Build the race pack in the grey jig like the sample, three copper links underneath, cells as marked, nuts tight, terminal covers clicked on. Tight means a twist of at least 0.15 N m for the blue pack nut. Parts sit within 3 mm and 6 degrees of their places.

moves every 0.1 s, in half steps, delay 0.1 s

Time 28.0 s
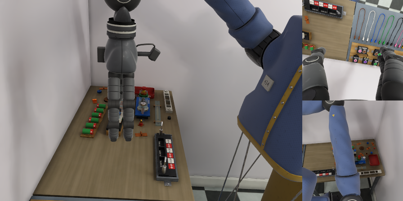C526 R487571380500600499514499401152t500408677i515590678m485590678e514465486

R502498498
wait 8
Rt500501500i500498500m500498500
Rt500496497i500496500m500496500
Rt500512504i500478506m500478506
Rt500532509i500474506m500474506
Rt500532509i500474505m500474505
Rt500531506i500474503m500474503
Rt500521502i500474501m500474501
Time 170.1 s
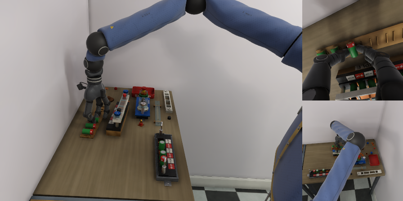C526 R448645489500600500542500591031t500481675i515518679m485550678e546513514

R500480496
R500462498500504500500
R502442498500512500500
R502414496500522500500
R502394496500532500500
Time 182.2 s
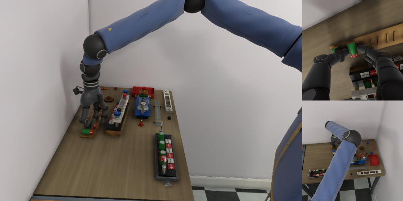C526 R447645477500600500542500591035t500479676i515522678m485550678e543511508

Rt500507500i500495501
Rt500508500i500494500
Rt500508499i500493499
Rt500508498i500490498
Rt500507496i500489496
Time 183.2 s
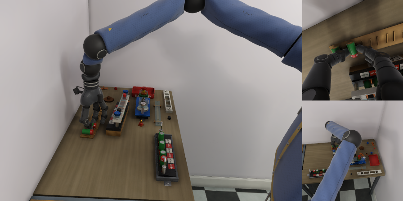C526 R447645477500600500542500591031t500481676i515518679m485550678e543511508

hold
R500492496
R500482496500502500500
R502466498500506500500
R502448498500510500500
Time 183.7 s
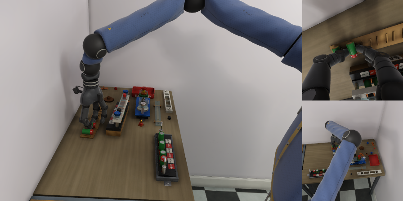C526 R447642477500600500543500590031t500480675i515517678m485550678e544510508

R500422498500518500500
R502402498500528500500e514454492
R510394496500534500500
R520394494500538498500
R534408495500538498500
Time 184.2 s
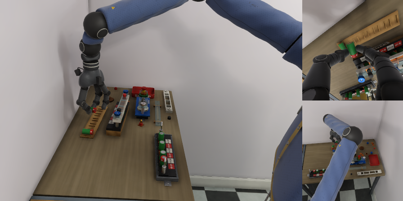C526 R449619476499600500563501577031t500480675i515517678m485550678e551496509

R550426493500538500500
R572446491500540500500
R588464489500542498500
R602480488500548498500
R612494484500552498500e559484553
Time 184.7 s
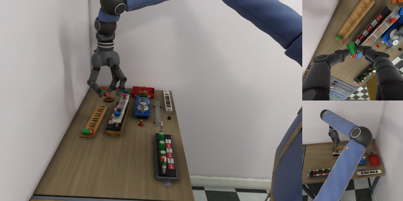C526 R467603475499600500588501547031t500480675i515517678m485550678e566490523

R620502484500554498500e563474545
R622504484500554498500e561490551
R622508484498552496500e557510557
R618514486498550496500e553518555
R610528486500544498500e545524549
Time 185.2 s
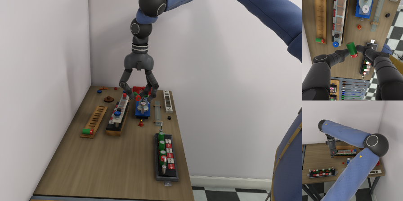C526 R500604471499600500600501498031t500480675i515517678m485550678e583487538

R598542488500538498500e531532543
R572558489498532498500e513542534
R546568491498526498500
R524562494500518498500
R510544496500510498500
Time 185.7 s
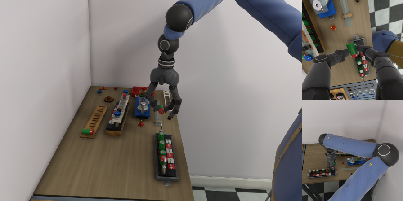C526 R520619469499600500594501466031t500480675i515517678m485550678e586497546

R504528498500504498500
R502520502
R502516504
R502516504
R500516500
